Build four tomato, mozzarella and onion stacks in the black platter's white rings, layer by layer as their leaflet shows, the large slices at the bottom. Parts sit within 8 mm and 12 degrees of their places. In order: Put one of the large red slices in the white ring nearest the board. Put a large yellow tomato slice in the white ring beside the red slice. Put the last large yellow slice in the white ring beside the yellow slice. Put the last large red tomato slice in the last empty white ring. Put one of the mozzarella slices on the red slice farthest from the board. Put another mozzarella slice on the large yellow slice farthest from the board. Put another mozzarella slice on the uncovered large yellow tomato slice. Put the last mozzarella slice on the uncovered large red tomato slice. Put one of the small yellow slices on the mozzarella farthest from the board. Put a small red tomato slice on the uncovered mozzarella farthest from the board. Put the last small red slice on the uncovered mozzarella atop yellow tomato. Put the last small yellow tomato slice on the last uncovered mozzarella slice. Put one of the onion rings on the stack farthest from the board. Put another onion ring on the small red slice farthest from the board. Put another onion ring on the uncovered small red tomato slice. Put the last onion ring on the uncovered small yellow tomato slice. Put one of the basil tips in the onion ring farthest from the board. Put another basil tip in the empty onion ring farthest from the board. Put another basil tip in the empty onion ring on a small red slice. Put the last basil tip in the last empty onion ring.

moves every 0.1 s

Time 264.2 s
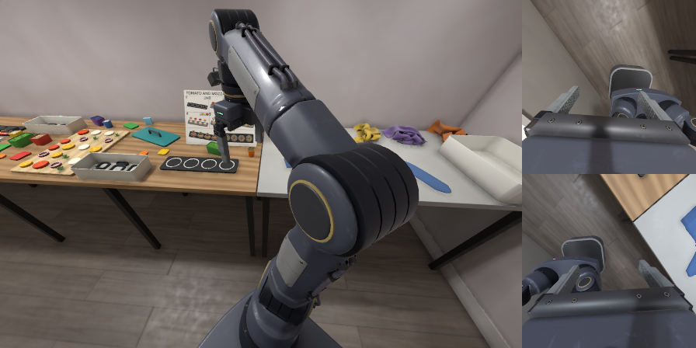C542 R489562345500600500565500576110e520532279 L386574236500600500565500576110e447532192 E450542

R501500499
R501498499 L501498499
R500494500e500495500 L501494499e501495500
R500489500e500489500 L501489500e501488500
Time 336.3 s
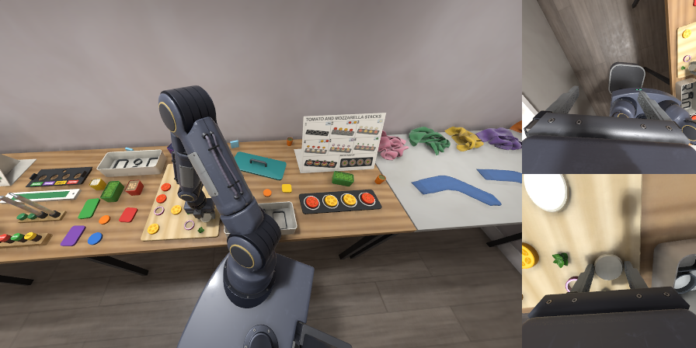C552 R438684334500600500600500501056e462551333 L390570200500600500535500594110e463529179 E430552

R501500499
R501500499500500500495
hold
hold
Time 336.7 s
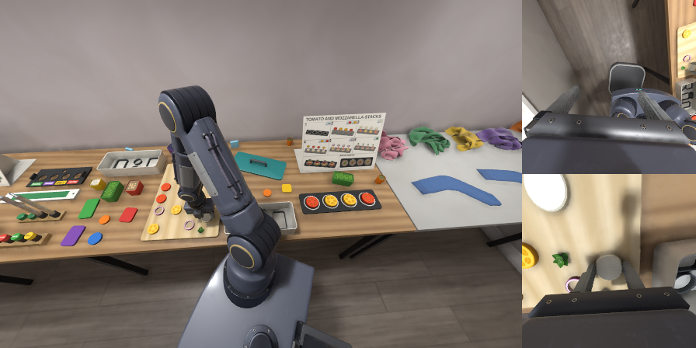C552 R438684334500600500600500501050e462551333 L390570200500600500535500594110e463529179 E430552

hold
hold
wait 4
R501490500
R502479500
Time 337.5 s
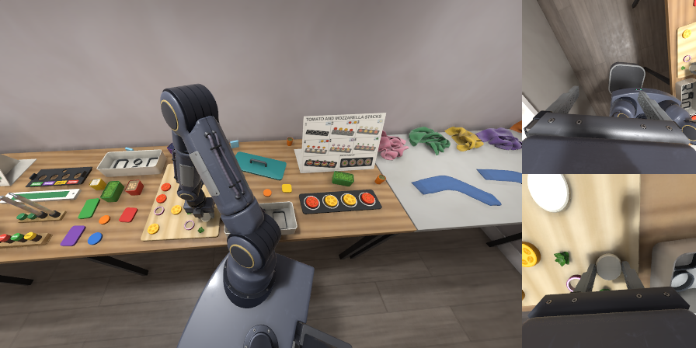C552 R439682334500600500600500501049e463550333 L390570200500600500535500594110e463529179 E430552

R504467502
R508459505
R518456512
R527457518
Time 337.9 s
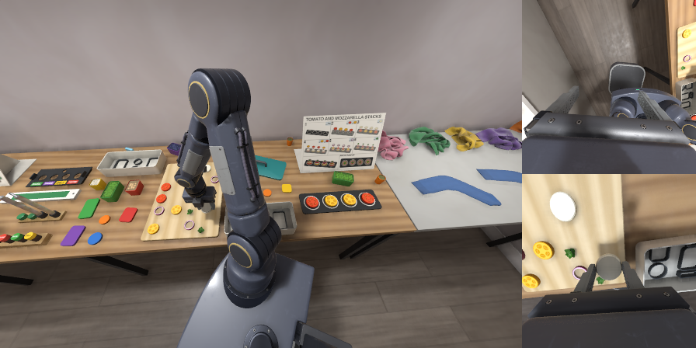C552 R444664338500600500600500501049e481541329 L390570200500600500535500594110e463529179 E430552

R536463523
R540472525
R544477527
R546481527
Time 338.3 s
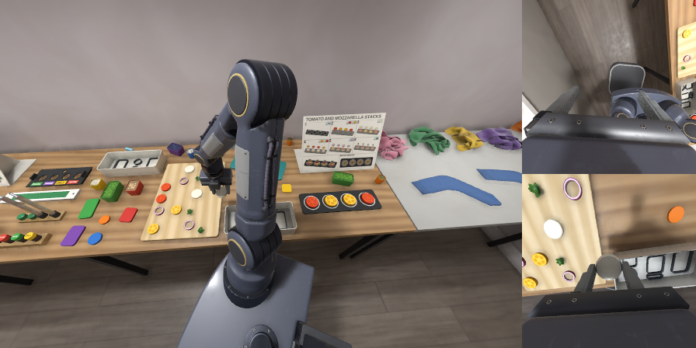C552 R459653348500600500600500501049e500534319 L390570200500600500535500594110e463529179 E430552

R548484526
R550486526
R551488524
R552490522
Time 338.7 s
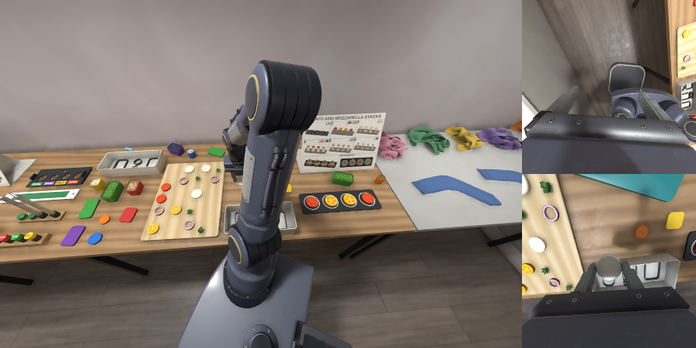C552 R483647360500600500600500501049e507532311 L390570200500600500535500594110e463529179 E430552

R552491521
R553492519
R553493517
R555494516
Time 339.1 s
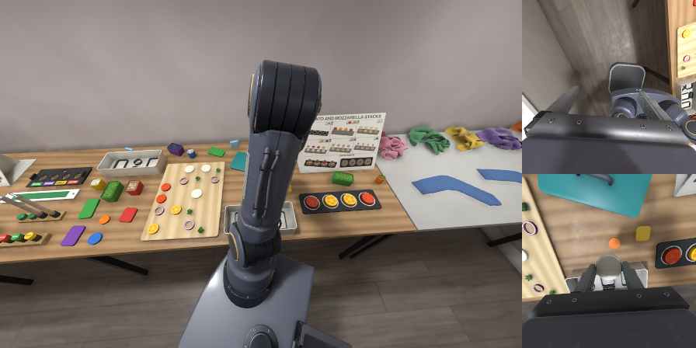C552 R506644368500600500600500501049e507532310 L390570200500600500535500594110e463529179 E430552

R554496514
R556497512500500500500
R557498510
R557498508
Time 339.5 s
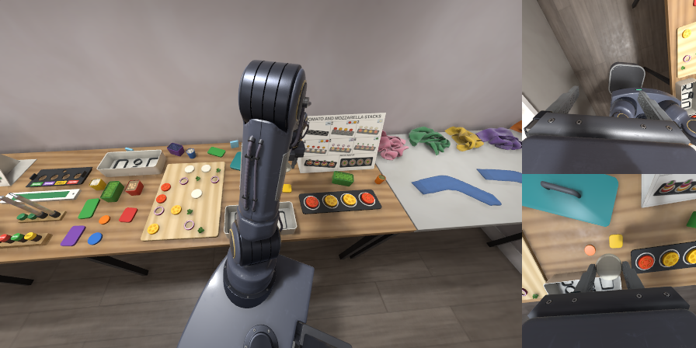C552 R530643373499600500600501501049e504534317 L390570200500600500535500594110e463529179 E430552

R556499505
R558499504
R557500502
R558502500
